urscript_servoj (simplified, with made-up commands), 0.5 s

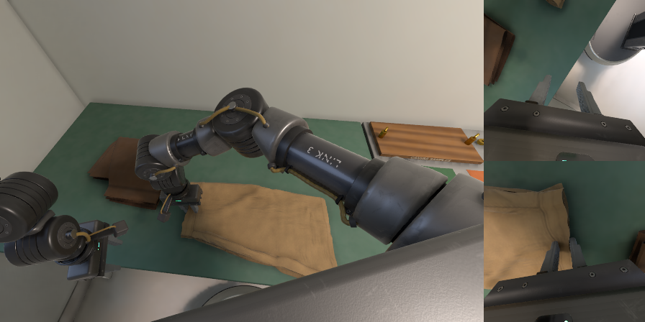R joints 79 -21 -121 60 -67 6 11, 460 69 17, -3 -10 -99, 28 95 -11, 21. L joints 91 41 -123 142 -63 -30 90, 335 254 112, 10 -9 -99, -99 5 -11, 50. Torso joints 765. Base. Head -14 53. Camera 121 -18 692, 58 -15 -80, -25 -97 0
right: servoj([1.3828, -0.3637, -2.1182, 1.0513, -1.1708, 0.0973, 0.1937])
right: rq_move(206)
left: servoj([1.5959, 0.7196, -2.1464, 2.4723, -1.0941, -0.5259, 1.5700])
left: rq_move(139)
set_torso([0.765])
set_base([0.000, 0.000, 0.0000])
set_head([-0.2493, 0.9292])

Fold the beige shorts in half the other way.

right: servoj([1.3825, -0.3409, -2.1121, 1.0851, -1.1689, 0.0842, 0.2016])
right: rq_move(234)
left: servoj([1.5969, 0.7199, -2.1460, 2.4713, -1.0940, -0.5238, 1.5690])
